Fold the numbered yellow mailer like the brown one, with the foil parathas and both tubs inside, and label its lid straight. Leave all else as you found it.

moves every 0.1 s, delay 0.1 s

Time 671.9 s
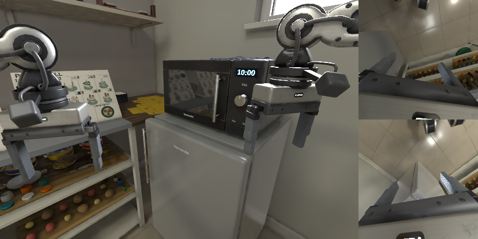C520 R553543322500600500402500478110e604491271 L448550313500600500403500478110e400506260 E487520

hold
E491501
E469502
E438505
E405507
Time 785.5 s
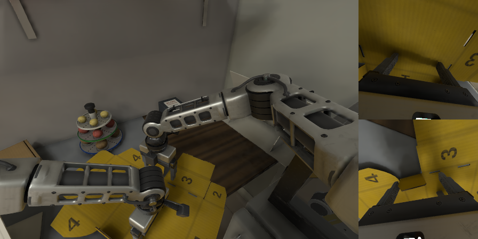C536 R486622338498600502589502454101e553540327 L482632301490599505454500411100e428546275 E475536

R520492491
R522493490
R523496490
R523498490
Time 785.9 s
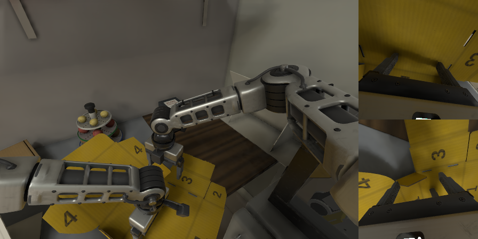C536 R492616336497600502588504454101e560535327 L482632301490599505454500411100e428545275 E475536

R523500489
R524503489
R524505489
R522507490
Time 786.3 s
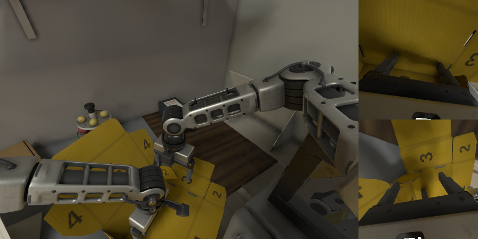C536 R500614332497600502588504453100e568534326 L482632301490599505454500411100e428545275 E475536

R514507494
hold
R503504500
hold
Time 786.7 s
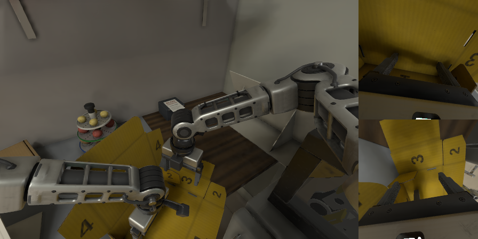C536 R505615329498600502588502453100e573534325 L482632301490599505454500411100e428545275 E475536

R503504500
R506505498
R507506498
R497502504
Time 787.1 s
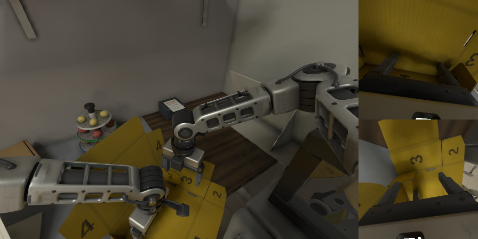C536 R506615328498600502588502453100e574534325 L482632301490599505454500411100e428545275 E475536

R484498511
R475499515
R473503516
R474507515e468503505
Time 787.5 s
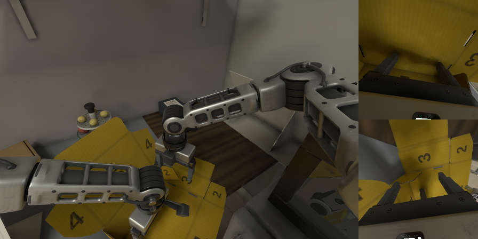C536 R498614333499600501588502453100e568534326 L482632301490599505454500411100e428545275 E475536

R476508514 L500514500
R485499509 L499506500
R494487504500501500500 L497498500
R499477502500507500500 L492496500
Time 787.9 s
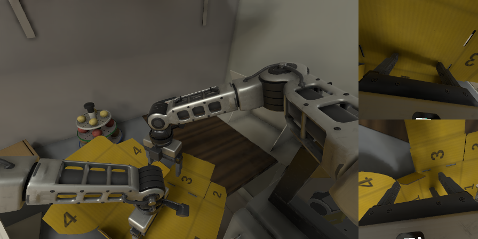C536 R490614336500600500588500453100e558535327 L482632301490599505454500411100e427544274 E475536

R500472502500513500492 L487497500
R502472506500516500500 L485500500
R504476512500516500478 L487500500
R505480518500516500500e504489499 L492500501
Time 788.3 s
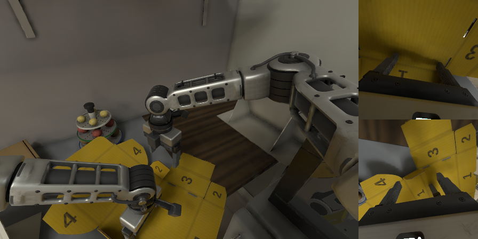C536 R491602338500600501578500437078e560530327 L476631301490599505454500411100e423543273 E475536

R506484522500516500484e502489499
R506489520499516500500e502493499 L500501500
R504493515500515500500e500499500
R502497507500509500500
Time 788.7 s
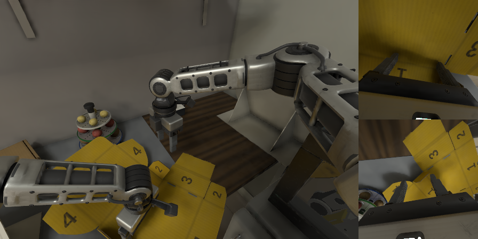C536 R493596347500600500561500420060e561526326 L475631301490599505454500411100e422542273 E475536

R501500502500503500500
hold
hold
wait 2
R506488496500506500497 L500486500500499500496
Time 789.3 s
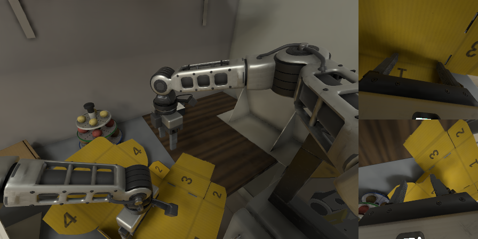C536 R493595348500600500556500417060e561526326 L475631301490599506454500411100e422543273 E475536

R514473493500513500500 L501470498499497499475
R520461490500515500500 L504459490499494497500
R524456488500515500500e525478491 L508456480498492496479
R525453488500515500500 L511457473498491496500
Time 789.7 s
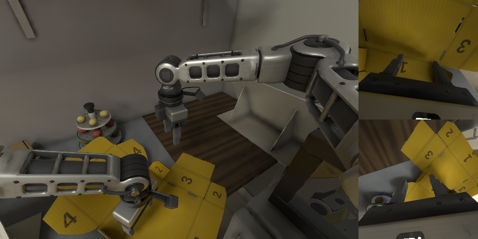C536 R498585345500600500543500410057e567522325 L476620299492600504458501409075e419536272 E475536

R525452488499515500496 L513462469498491496496
R526453488499515499500 L511471473498492495500
R525453488500515499500 L508479480498492496500
R525453488500515500500e519483486 L504489489498495498500
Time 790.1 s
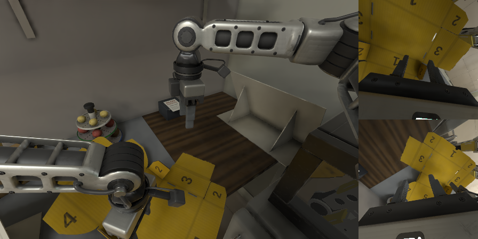C536 R510564340500600500522500402053e579513320 L481603287498600501470501405049e414528269 E475536

R524454489499515500497e517484486
R520463491499515500500e512488489
R514474494500514500500e508491492
R507486497500508499500
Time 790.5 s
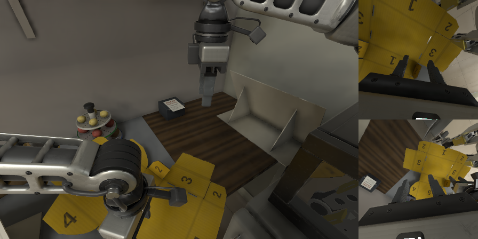C536 R520545335499600500499500400050e587507314 L482600284500600500474500403049e414527269 E475536

R502496499
hold
R500501500500500500500
hold
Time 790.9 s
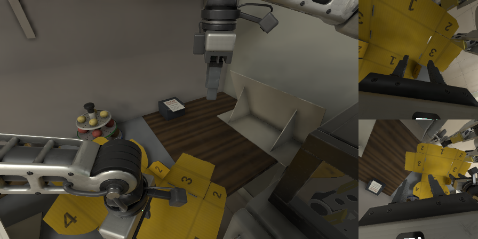C536 R522542335500600500492500400050e588506313 L482601284500600500474500403049e414528269 E475536

hold
B499500496
B497500489
L500500500 B494500481
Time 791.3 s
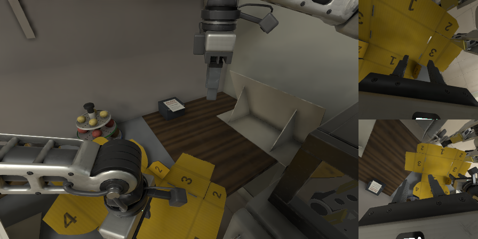C536 R522542334500600500491500400050e588506313 L482601284500600500474500403049e414528269 E475536

B492500473
B490500465
R501500500 B488501458
L501500500 B486501452
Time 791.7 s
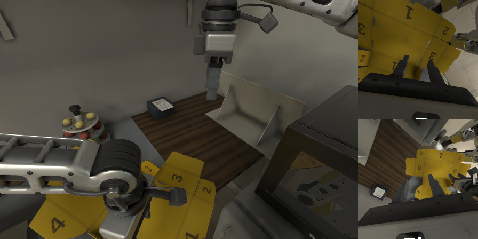C536 R522542335500600500491500400050e588506313 L482601284500600500474500403049e414528269 E475536

B484501445
B482501439
R501500500 B480501434
B479501430
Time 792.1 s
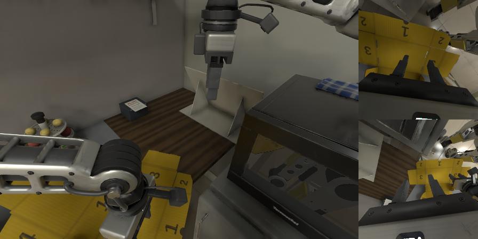C536 R522542335500600500491500400050e588506313 L482601284500600500474500403049e414528269 E475536

B479501426
B478502423
B477502420
R500500499 B476502418
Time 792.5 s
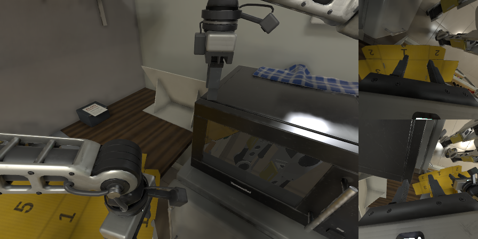C536 R522542335500600500491500400050e588506312 L482601284500600499474499403049e414528269 E475536

B476502417
B476502417
L500500500 B476502418
B476501419
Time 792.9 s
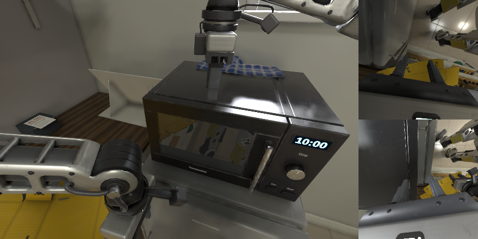C536 R522542334500600500491500400050e588506313 L482601284500600500474499403049e414528269 E475536

B477501421
B478502424
B479502428
B480501432
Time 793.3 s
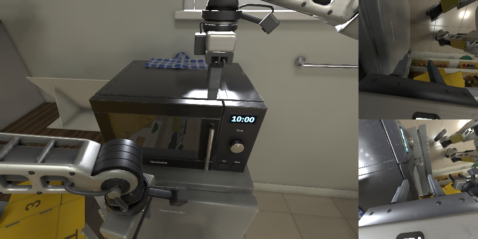C536 R522542334500600500491500400050e588506312 L482601284500600500474499403049e414528269 E475536

B482501437
B483501442
L499500500 B485501448
B487500455
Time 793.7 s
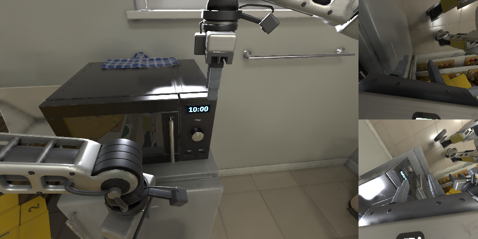C536 R522542335500600500491500400050e588506313 L482601284500600500474500403049e414528269 E475536

B489500462
R499500501 B491500470
L499500500 B493500477
B496500485
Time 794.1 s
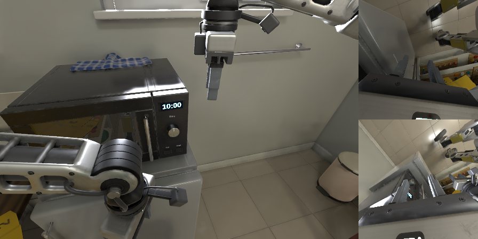C536 R522542335500600500491500400050e588506313 L482601284500600500474500403049e414528269 E475536

R499500500 B498500493
B496500503
B488500516
B476500530
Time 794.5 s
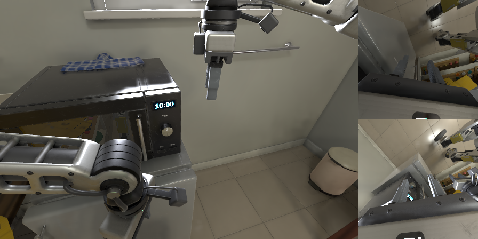C536 R522542334500600500491500400050e588506312 L482601284500600500474500403049e414527269 E475536

R499499498 L500499498 B465499543
B456498554
L500500499 B449497563
L500500499500499500500 B444496570
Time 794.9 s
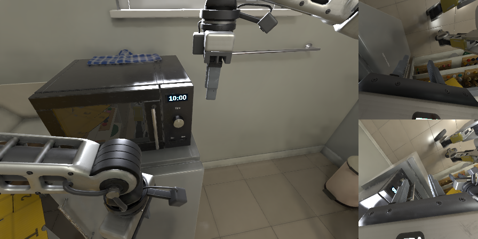C536 R521542335500600500491500400050e588506313 L482600284500600499474500403049e414527269 E475536

R500500499 B442496573
B442496574
B443496571
B447497566
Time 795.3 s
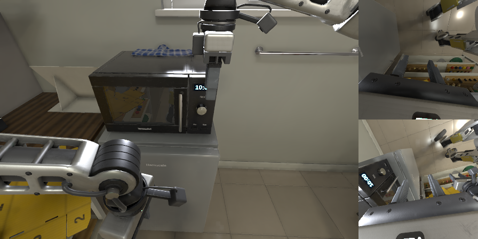C536 R521542335500600500491500400050e587506313 L482600284500600500475500403049e414528269 E475536

B454497559
B462498549
R501501502 L500501502500500500500 B471499537
B482500523
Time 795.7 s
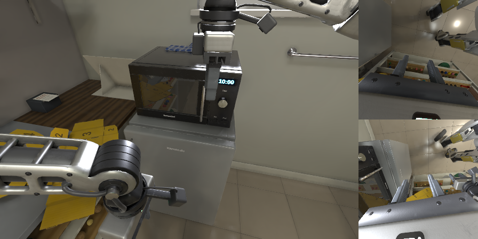C536 R521542335500600501491501400050e587506313 L482600284500600500475500403049e414528269 E475536

hold
R501501502
hold
hold
